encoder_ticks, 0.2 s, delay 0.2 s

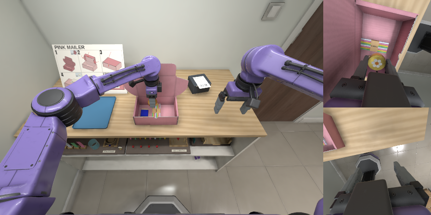R joints 125 64 68 113 -35 -114 86, 450 -270 219, 0 0 -100, -2 -100 0, 94. L joints 95 13 82 63 -50 -105 -7, 593 45 113, -1 1 -100, -100 0 1, 49. Torso joints 706. Base. Head 0 50. Camera 127 0 618, 64 0 -77, 0 -100 0
3468,2775,2823,3336,1650,749,3026,94,3126,2193,2982,2770,1484,856,1972,49,706,0,0,2048,2047,2617

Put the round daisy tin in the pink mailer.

3467,2773,2823,3337,1648,752,3027,94,3108,2030,2990,2601,1484,853,1969,39,708,0,0,2048,2048,2617
